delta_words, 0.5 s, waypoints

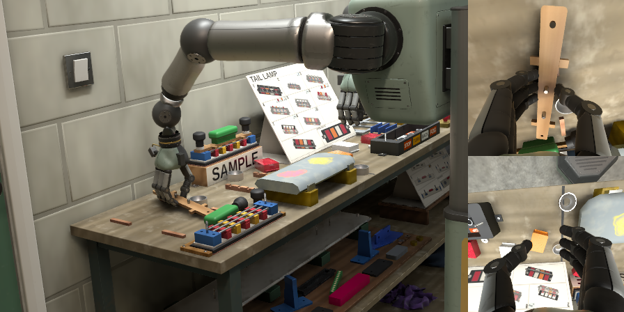R 349 428 2073, -1 100 0, -60 0 -80, 45, tips 0 -32 145, 23 31 146, 0 30 146, -23 30 147. L -193 554 1774, 2 100 5, 78 -5 62, 23, tips 0 22 145, 23 -19 147, 0 -19 147, -23 -19 147. Base. Camera 585, -2 25 97, 100 6 0

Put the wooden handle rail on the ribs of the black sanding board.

R right 0 open 1t500500500i500500500m500501500r500501500 L left 1 up 41 near 6 ccw 1 close 15t500484494i500509497m500509497r500508498 B500500500
